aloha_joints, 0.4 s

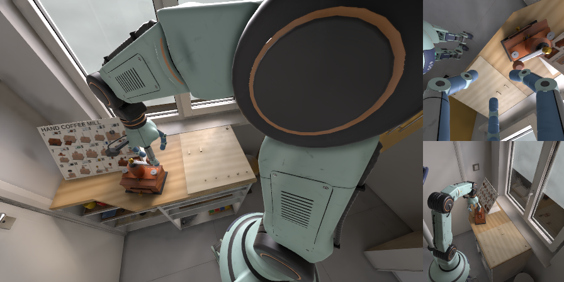R joints -30 9 102 -3 66 33, 383 212 328, -1 -1 -100, 100 -4 -1, 60, tips 0 -38 147, 33 19 147, -33 19 147. Torso joints 314. Base. Camera 37 173 733, 57 -31 -76, -48 -88 0
[-0.518, 0.149, 1.782, -0.045, 1.150, 0.574, 0.42, 0.000, -0.038, 0.147, 0.033, 0.019, 0.147, -0.033, 0.019, 0.147, 0.314, 0.000, 0.000, 0.000]

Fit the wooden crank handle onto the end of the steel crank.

done
